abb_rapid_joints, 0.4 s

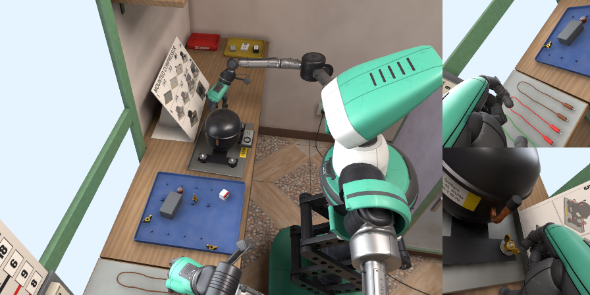R joints 84 75 -76 78 118 -64 -59, 543 -418 862, 0 1 -100, 60 80 1, 34, tips 15 16 124, 14 86 125, 6 44 74, -10 40 66, -21 39 59. L joints 108 90 -76 100 105 -74 -17, 488 417 1037, 1 0 -100, -87 49 -1, 27, tips 16 -18 106, 17 -76 107, 6 -43 74, -10 -40 66, -21 -39 59. Torso joints 192. Base. Camera 375 719 1848, 9 -68 -73, -99 -14 0
T_ROB_R: MoveAbsJ [83.6,75.4,-76.3,78.2,118.0,-64.1,-59.3], vmax, fine, tool0;
T_ROB_R: g_MoveTo 34.0;
T_ROB_R: Set_thumb [15.5,16.0,124.1];
T_ROB_R: Set_index [13.5,86.3,125.5];
T_ROB_R: Set_middle [6.0,43.8,73.9];
T_ROB_R: Set_ring [-9.8,40.3,65.6];
T_ROB_R: Set_little [-21.0,38.8,59.3];
T_ROB_L: MoveAbsJ [107.9,89.6,-76.3,100.3,105.0,-74.0,-17.5], vmax, fine, tool0;
T_ROB_L: g_MoveTo 26.7;
T_ROB_L: Set_thumb [16.5,-17.9,106.5];
T_ROB_L: Set_index [16.6,-75.8,107.4];
T_ROB_L: Set_middle [6.2,-43.3,74.0];
T_ROB_L: Set_ring [-10.0,-40.3,65.7];
T_ROB_L: Set_little [-21.2,-38.5,59.5];
Set_torso [191.6];
Set_base [0.0,0.0,0.0];

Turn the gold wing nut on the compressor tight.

T_ROB_R: MoveAbsJ [82.5,79.4,-76.2,83.7,118.3,-63.0,-58.3], vmax, fine, tool0;
T_ROB_R: g_MoveTo 20.0;
T_ROB_R: Set_thumb [15.5,16.1,124.2];
T_ROB_R: Set_index [15.6,72.0,124.8];
T_ROB_R: Set_middle [5.8,44.0,73.6];
T_ROB_R: Set_ring [-9.9,40.2,65.4];
T_ROB_R: Set_little [-21.4,39.0,58.9];
T_ROB_L: MoveAbsJ [108.0,90.1,-76.3,100.6,105.1,-74.1,-17.5], vmax, fine, tool0;
T_ROB_L: Set_thumb [16.1,-17.4,106.9];
T_ROB_L: Set_index [16.7,-75.0,107.3];
T_ROB_L: Set_middle [6.2,-43.2,73.5];
T_ROB_L: Set_ring [-10.1,-40.3,65.3];
T_ROB_L: Set_little [-20.5,-38.7,58.8];
Set_base [0.2,-0.2,0.0];
